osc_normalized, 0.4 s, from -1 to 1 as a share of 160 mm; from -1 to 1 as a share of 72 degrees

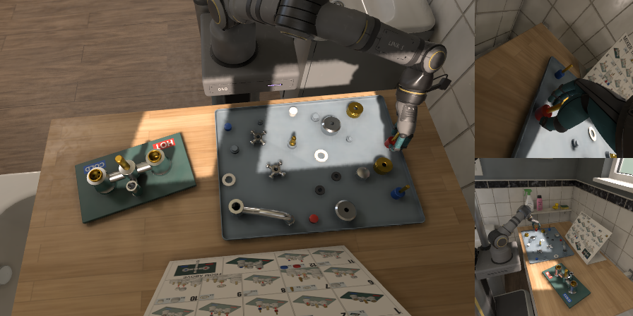R 399 405 879, 0 0 -100, 96 -27 0, 31, tips 13 18 104, 20 61 105, 5 61 105. Base. Camera 747 -16 1600, -42 0 -91, 7 100 -3

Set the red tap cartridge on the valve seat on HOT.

[-0.001, -0.001, -0.021, 0.000, 0.000, 0.000, 0.30, -0.001, 0.015, 0.001, 0.000, -0.013, 0.002, 0.000, -0.012, 0.000, 0.000, 0.000, 0.000]
